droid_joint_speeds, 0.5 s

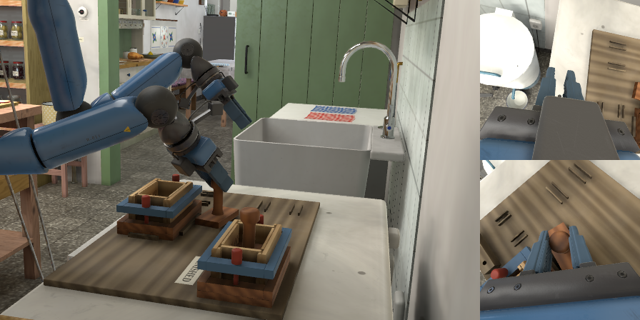R joints -24 10 102 23 -74 148, 536 77 94, 38 58 -73, 84 -55 0, 29. L joints 31 3 125 21 -89 -23, 513 380 168, 68 -1 -73, 0 -100 1, 17. Torso joints 712. Base. Camera 825 -974 397, -22 95 -23, 97 24 4

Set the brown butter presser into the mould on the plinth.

[0.00, 0.03, 0.09, -0.01, -0.11, 0.05, 0.99, 0.00, 0.00, 0.00, 0.00, 0.00, 0.00, 0.82, 0.000, 0.000, 0.000, 0.000]
